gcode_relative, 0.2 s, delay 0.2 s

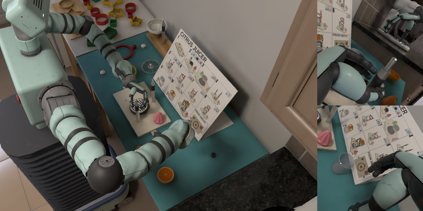R 392 -398 992, 0 1 -100, 76 65 0, 65, tips 12 0 104, 17 78 106, 4 78 105. L 326 -143 927, -57 -79 -22, -81 59 0, 26, tips 12 -20 104, 18 -58 106, 4 -59 106. Base. Camera 33 -878 1999, 28 52 -81, 88 -48 -1

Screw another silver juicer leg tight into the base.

T1 G91 G1 X-0.3 Y-0.1 Z0.1 A0.0 B0.0 C0.0 S65.2
T2 G91 G1 X-1.1 Y-0.6 Z-0.1 A-0.2 B0.3 C7.4 S25.7
